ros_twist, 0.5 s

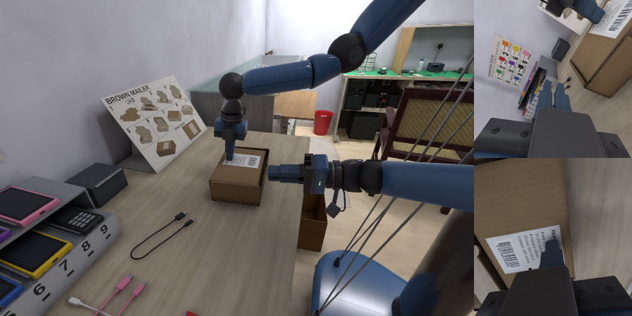R 587 36 904, 8 1 -100, 98 17 8, 0. L 414 159 952, 98 17 -8, -2 -30 -95, 8. Base. Camera 318 608 1266, 34 -79 -51, -93 -37 -3

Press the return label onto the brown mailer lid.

right_twist: {linear: {x: -0.064, y: -0.012, z: 0.004}, angular: {x: 0.00, y: 0.00, z: 0.00}}
right_gripper: {position: 0.000}
left_twist: {linear: {x: 0.000, y: 0.000, z: 0.000}, angular: {x: 0.00, y: 0.00, z: 0.00}}
left_gripper: {position: 0.009}
cmd_vel: {linear: {x: 0.001, y: 0.001}, angular: {z: 0.001}}
